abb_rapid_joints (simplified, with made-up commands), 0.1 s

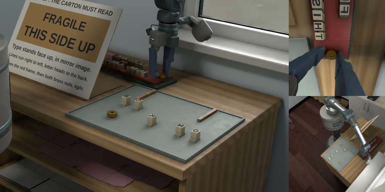R joints -4 73 58 -1 49 96, 744 43 41, 0 -1 -100, 100 -3 0, 36. Torso joints 349. Base. Camera -241 -1151 576, 56 74 -37, 81 -58 6
MoveAbsJ [-3.7,72.9,57.6,-0.8,49.1,95.7], v10, fine, tool0;
g_MoveTo 35.5;
Set_torso [348.7];
Set_base [0.0,0.0,0.0];

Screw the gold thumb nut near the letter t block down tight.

MoveAbsJ [-4.1,72.5,58.5,0.1,48.3,66.7], v50, fine, tool0;
